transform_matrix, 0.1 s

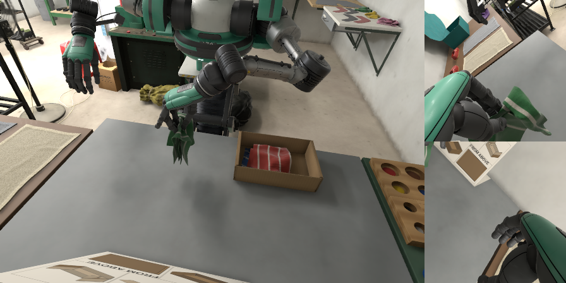R 441 -294 1013, 10 2 -99, 97 23 11, 61, tips 15 9 124, 21 84 125, 4 84 125, -12 85 121, -28 87 109. L 533 -1 983, 1 -11 -99, -2 99 -11, 4, tips 15 -33 125, 21 -52 126, 4 -52 126, -12 -47 122, -28 -90 109. Base. Camera 1024 159 1357, -76 -10 -65, -17 98 5
right matrix: -0.236 0.966 0.104 0.441 0.972 0.235 0.023 -0.294 -0.002 0.107 -0.994 1.013; gripper: 0.061; thumb: 0.015 0.009 0.124; index: 0.021 0.084 0.125; middle: 0.004 0.084 0.125; ring: -0.012 0.085 0.121; little: -0.028 0.087 0.109
left matrix: -1.000 -0.022 0.006 0.533 -0.023 0.994 -0.105 -0.001 -0.003 -0.105 -0.994 0.983; gripper: 0.004; thumb: 0.015 -0.033 0.125; index: 0.021 -0.052 0.126; middle: 0.004 -0.052 0.126; ring: -0.012 -0.047 0.122; little: -0.028 -0.090 0.109
base: 0.000 0.000 0.000

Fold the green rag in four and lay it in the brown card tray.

right gripper: 0.060; little: -0.028 0.086 0.109
left matrix: -1.000 -0.022 0.006 0.532 -0.022 0.994 -0.105 -0.001 -0.003 -0.105 -0.994 0.983; gripper: 0.000; thumb: 0.017 -0.052 0.119; index: 0.020 -0.041 0.122; middle: 0.004 -0.047 0.124; ring: -0.012 -0.048 0.122; little: -0.027 -0.090 0.109
